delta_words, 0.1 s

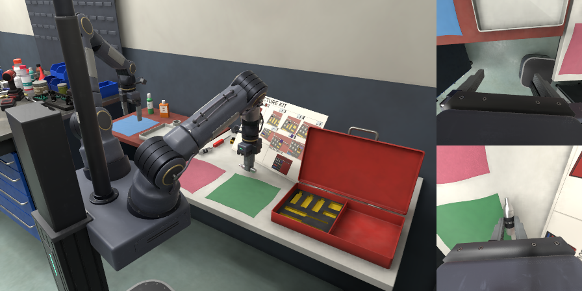R 118 694 1187, -1 100 -1, 67 1 75, 20. L -417 545 1430, 0 100 0, 71 0 -70, 110. Base. Camera 741, -1 45 89, 100 2 0

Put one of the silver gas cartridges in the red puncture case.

R right 28 up 10 near 38 tipnear 1 cw 15 tipleft 1 close 20 L right 0 tipaway 0
